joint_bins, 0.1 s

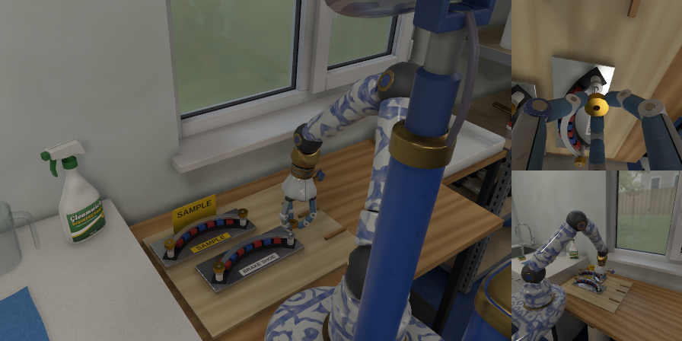R joints 55 39 40 111 -25 44 -163, 452 -136 105, -2 13 -99, -95 30 6, 23, tips 0 -20 146, 17 10 146, -16 10 146. Torso joints 567. Base. Camera -281 491 905, 69 -47 -55, -56 -83 1

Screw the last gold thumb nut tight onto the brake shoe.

122 128 124 128 124 126 134 15 128 128 128 128 128 128 128 128 128 128 128 128 128
